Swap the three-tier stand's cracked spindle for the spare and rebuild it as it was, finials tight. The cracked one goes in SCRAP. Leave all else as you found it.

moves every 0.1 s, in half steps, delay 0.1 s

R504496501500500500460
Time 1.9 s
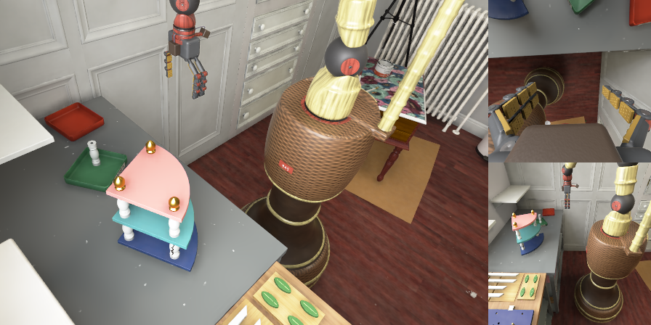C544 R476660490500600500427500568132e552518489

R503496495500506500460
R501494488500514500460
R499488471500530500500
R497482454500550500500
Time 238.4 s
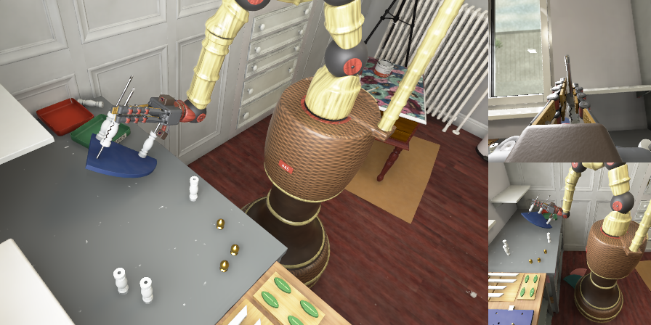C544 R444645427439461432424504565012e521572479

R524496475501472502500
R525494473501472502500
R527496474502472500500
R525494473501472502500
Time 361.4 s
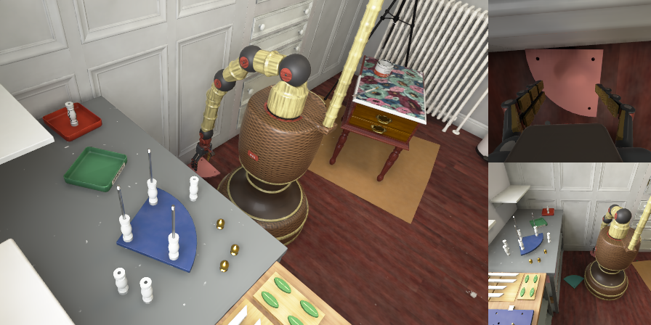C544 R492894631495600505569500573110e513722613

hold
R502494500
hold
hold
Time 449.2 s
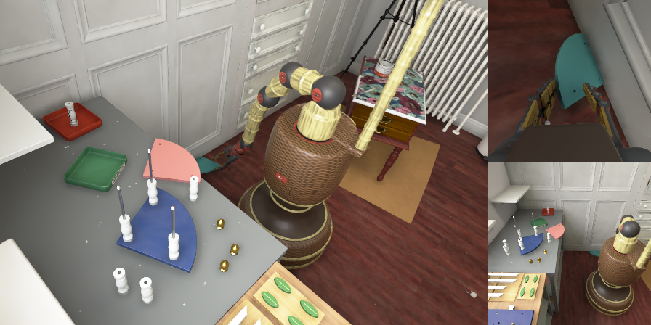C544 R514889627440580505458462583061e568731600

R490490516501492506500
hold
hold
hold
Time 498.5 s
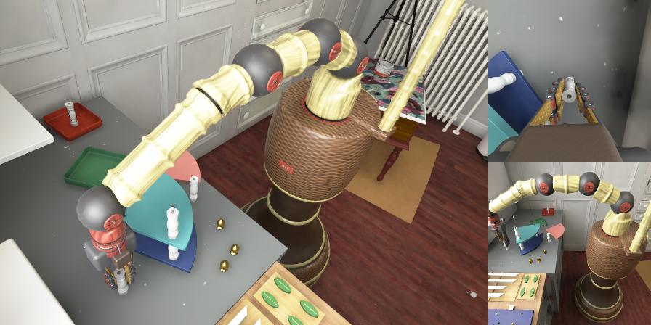C544 R457704344500600501430500428023e525592413

hold
hold
hold
hold
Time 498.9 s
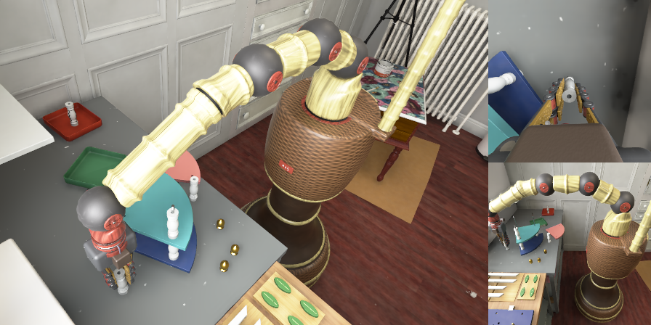C544 R457704344500600501430500428023e525592413

hold
R501486504
R501472504
R501446506
R502426511500502500500
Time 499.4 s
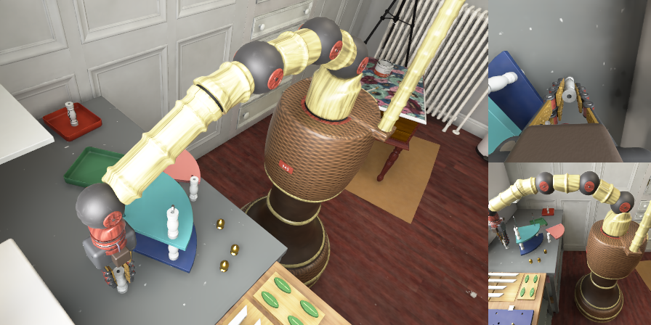C544 R457702344500600501430500428022e525590414

R500402518
R499390529500504500500
R498384534
R497382536500504498500
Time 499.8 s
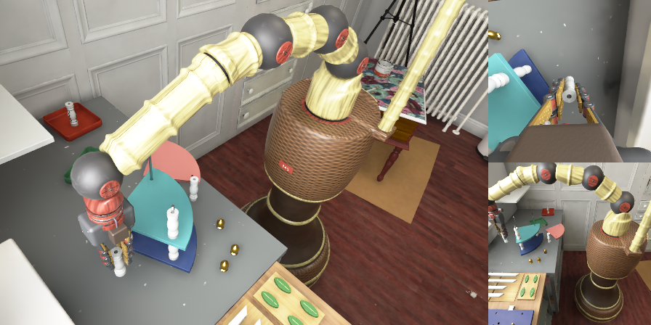C544 R457683347499600500429499430022e527577417

R497382536500504498500
R496382536
R497384538502504499500
R497384538502504499500
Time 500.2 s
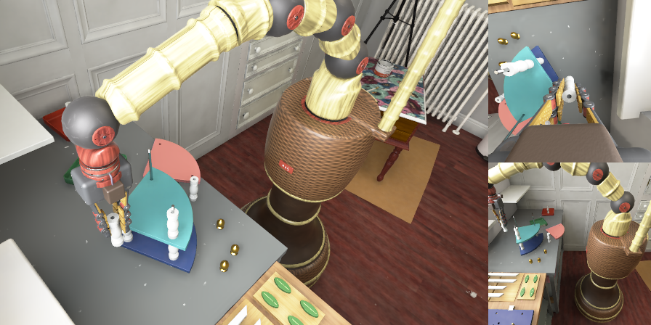C544 R456660354499600500428499431022e530562424

R497386540502504500500
R496388542500504500500
R495402548500506500500
R496422552500508498500
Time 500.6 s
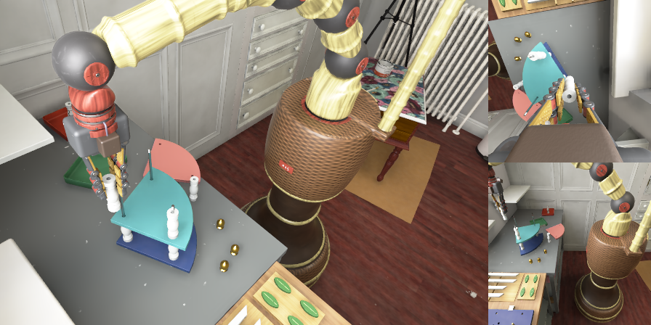C544 R455638362499600500425500433022e533550430

R495452556500508498500
R492474558500506500500
R494496552502506500500
R497504540502506500500
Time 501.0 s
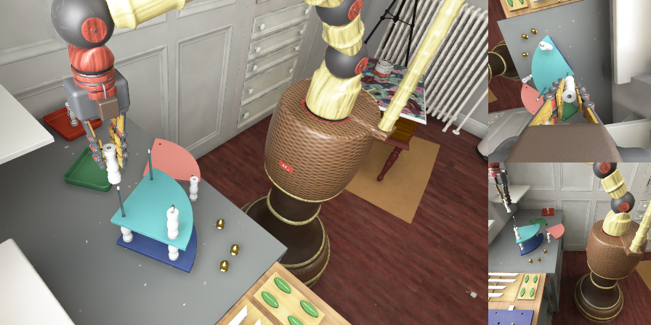C544 R453630372499600500422500437022e535543437

R499520522
R502530509
R501530502
R502520500
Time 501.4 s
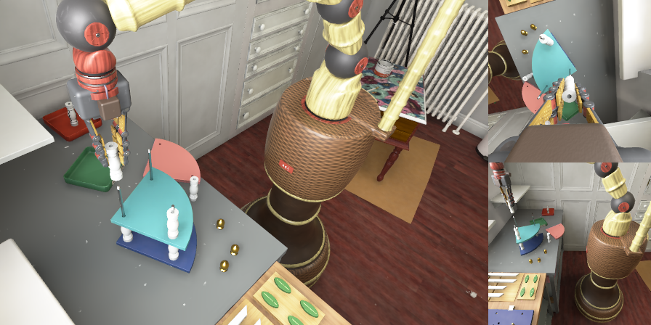C544 R453634376500600501421501439022e535542440

R502508500
R503500503
R503496503
hold
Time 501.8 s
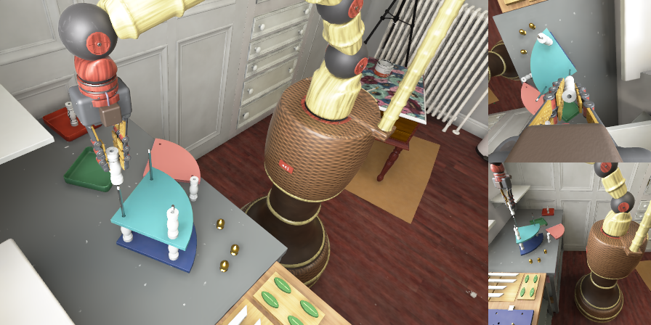C544 R453637376500600501421500439022e535543439

hold
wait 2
R502502500
R502508499
R502512499498500500500
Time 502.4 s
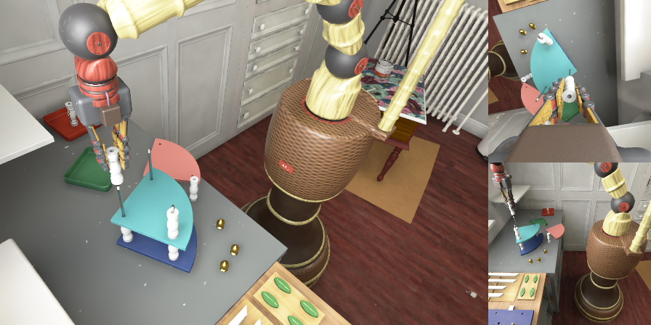C544 R453637376500600501421500439022e535543439

R502512499
R501510502
R501508502
R501508502
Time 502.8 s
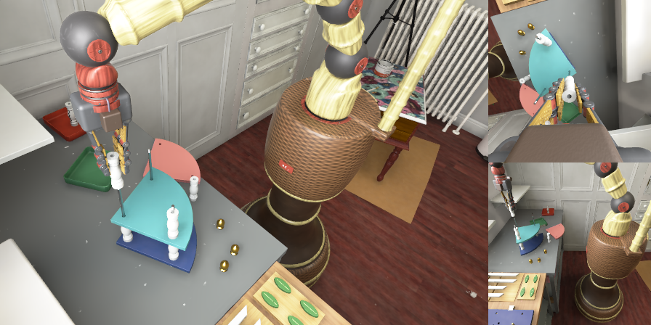C544 R453640376500600500421500439022e534544439

R504506501
hold
R501498502
hold
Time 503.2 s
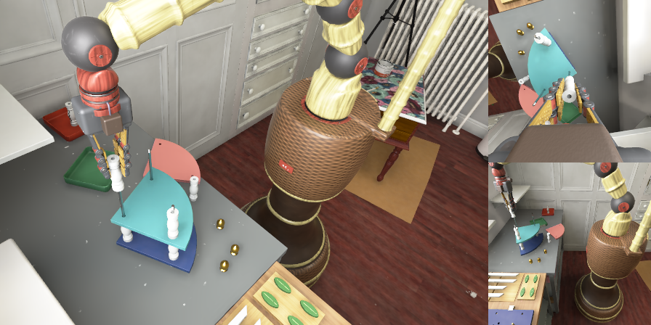C544 R453642376500600500421500439022e534544439

hold
hold
R504506501
R504518501
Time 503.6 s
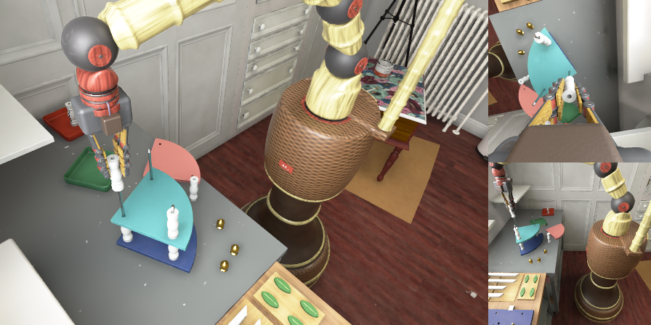C544 R453642376500600500421500439022e534544439

R501538502
R500550502
R501558502
R502558500
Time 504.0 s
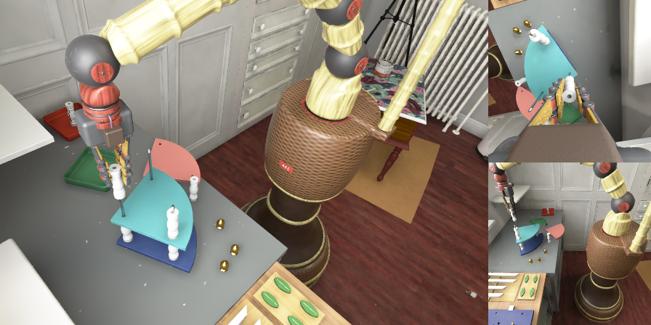C544 R453650376500600501421500439022e533547438

R502560500
R501560502
R501552502
R501544502
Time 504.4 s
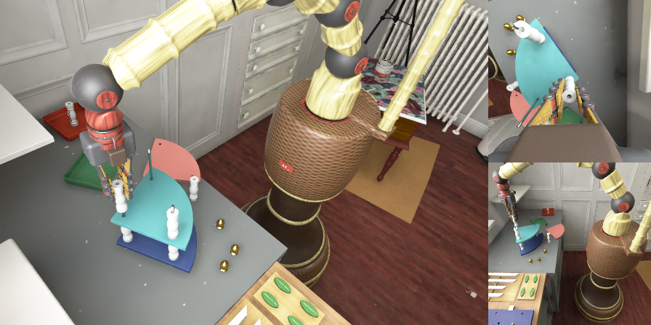C544 R453663376500600500421500439022e530551436

R501532502
R501520502
R500506500
hold
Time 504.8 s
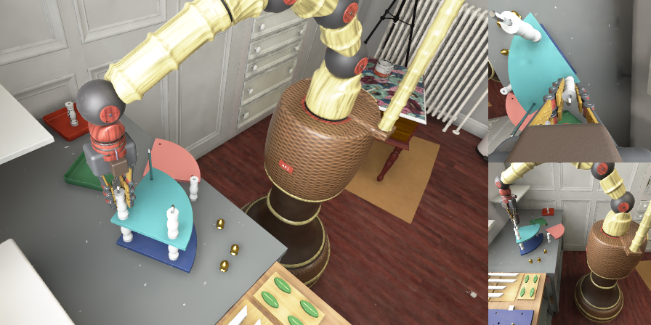C544 R453669376500600500421500439022e529554435

hold
R501498502500500500523
hold
hold
hold
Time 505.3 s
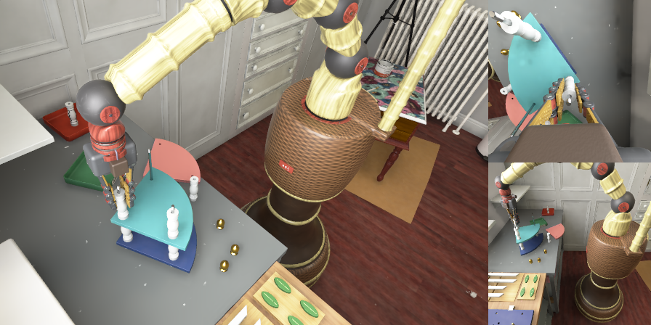C544 R453669376500600501421500439023e529555435

hold
hold
hold
hold
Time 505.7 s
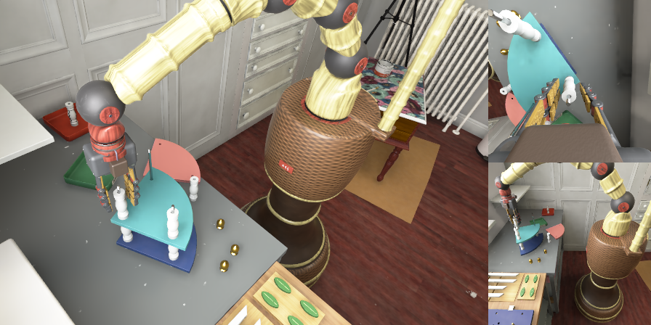C544 R453670376500600501421500439046e529555435

R502496500
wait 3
R501486502
R501472502
R501446502
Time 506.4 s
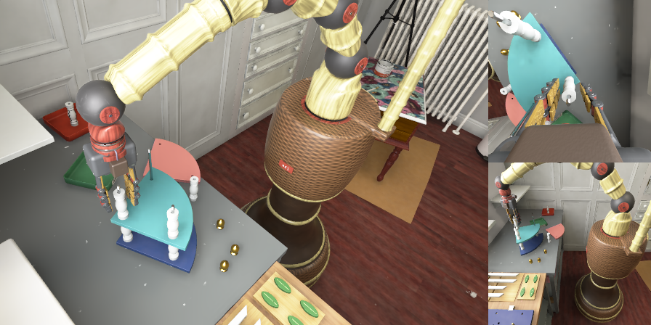C544 R453669376500600501421500439046e529555435

R504428501
R504414501
R505412503
R510426511
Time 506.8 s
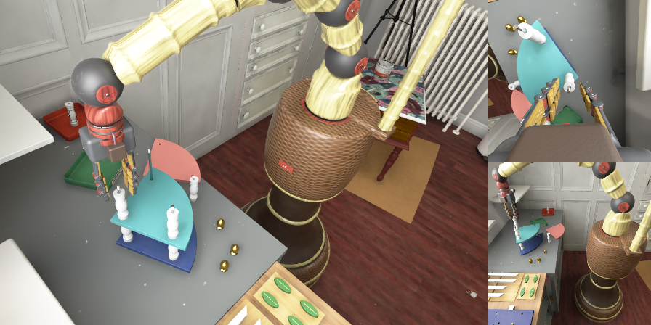C544 R453657376500600500421500439046e532549437

R519448523
R537472542
R552486560500502500500
R568496578500504500500
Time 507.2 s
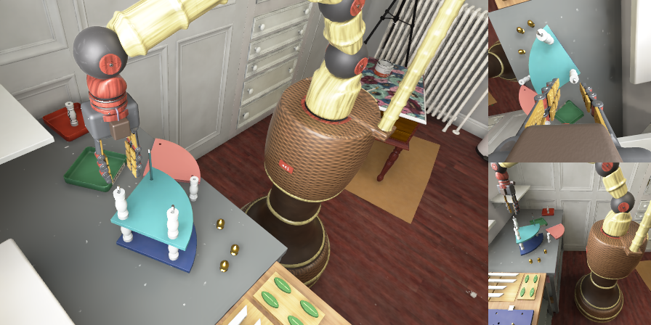C544 R456646380500600500421500439046e536541441

R574496586500504500500
R573500583500504498500
R564504575500504498500
R557524569502504499500
